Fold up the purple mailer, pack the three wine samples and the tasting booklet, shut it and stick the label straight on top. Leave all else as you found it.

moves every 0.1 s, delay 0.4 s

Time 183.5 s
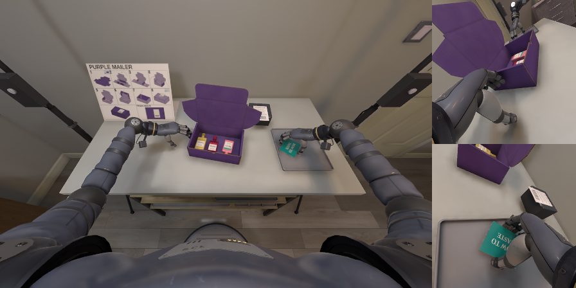C555 R593651352495600495421498561076t515501624i521591625m504592625r487592622l473585610e619595264 L456646358538592504413537469077t515499624i521407625m504407625r488406621l472405607e404611274 E500554

hold
R500490499
R499478499
R494469499500499500500
R485466497500498500500t499505501i500496500m500498500l499502499
R469473493500495500500
R455482491500493500500
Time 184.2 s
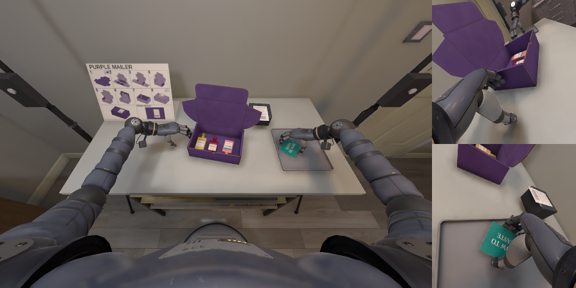C555 R593650352494600495421499561075t515501624i521591626m504592625r487592622l473585610e620595264 L456646358538592504413537469077t515499625i521407625m504407625r488406621l472405607e404611274 E500554

R448487489500492501500
R446488490500492501500t501503500
R445489491500492500500i500499500
R446489494500492500500i500496500m500495500r500495500l499503498
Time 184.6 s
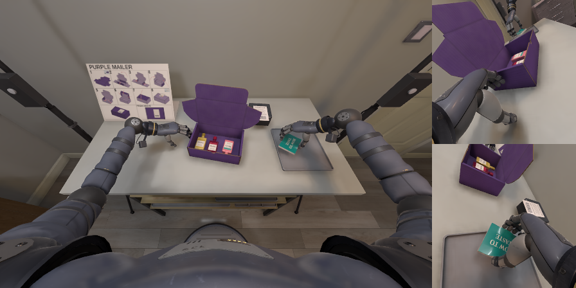C555 R586637350495600495418498558072t514504625i521590626m504591625r487591622l473584611e622591263 L456646358538592504413537469077t515499624i521407625m504407625r488406621l472405607e404611274 E500554

R446490497500492500500t500502499l499503498
R445492500500492501500t500503500i500496500m500495500r500495500l499503498
R462495501500494501500t500504500i500496500m500495500r500495500l499503498
R485498500t500504500i500495500m500495500r500495500l499503498
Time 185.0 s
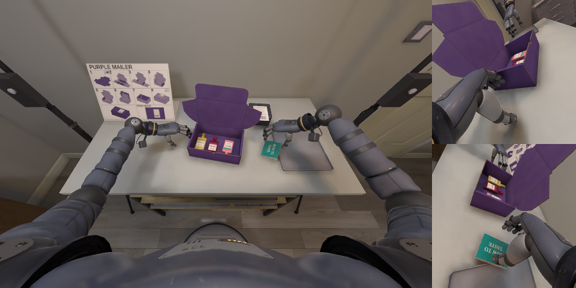C555 R563631346495600495412498548065t515508625i521587626m504590625r487591622l473583611e618594268 L456646358538592504413537469077t515499624i521407625m504407625r488406621l472405607e404611274 E500554

R500500500500500500500t500504500i500495500m500495500r500495500l499506498
Rt500504500i500495500m500495500r500495500l499508498
R501500500t500504500i500494500m500495500r500495500
Rt500504500i500494500m500495500r500495500
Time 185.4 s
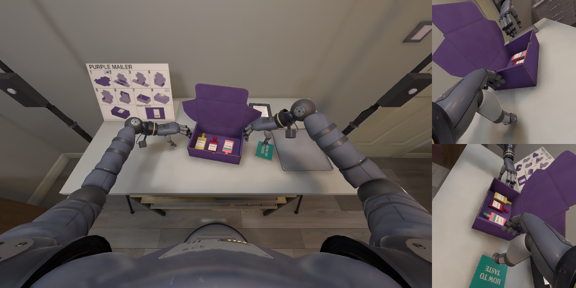C555 R542628345496600494407498538057t515511625i521582626m504584625r487585622l474583611e610598277 L456646358538592504413537469077t515499625i521407625m504407625r488406621l472405607e405611274 E500554

Rt500504500i500494500m500495500r500495500
Rt500504500i500494500m500495500r500495500
Rt500504500i500494500m500495500r500495500
Rt500504500i500494500m500495500r500495500
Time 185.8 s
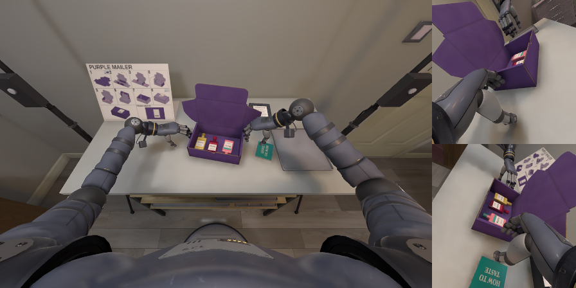C555 R542628345496600494407498538046t515516625i521575626m504578625r487578622l473589609e609598277 L456646358538592504412537469077t515499624i521407625m504407625r488406621l472405607e404611274 E500554

Rt500504500i500494500m500495500r500495500
Rt500504500i500494500m500495500r500495500
Rt500505500i500494500m500495500r500495500
Rt500505500i500494500m500495500r500495500
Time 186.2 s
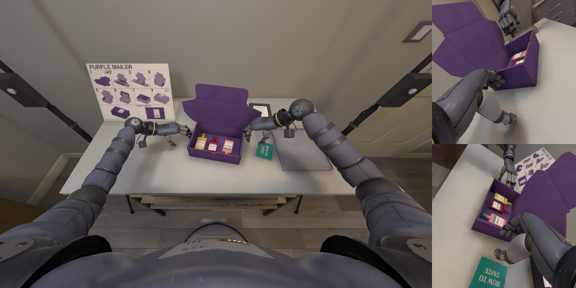C555 R542628345496600494407498538034t515520625i521568626m504572625r487572622l473591609e609598277 L456646358538592504413537469077t515499625i521407625m504407625r488406621l472405607e404611274 E500554

Rt500505500i500494500m500495500r500495500
Rt500505500i500493500m500495500r500495500
Rt499505500i500493500m500495500r500495500
Rt499505500m500495500r500494500
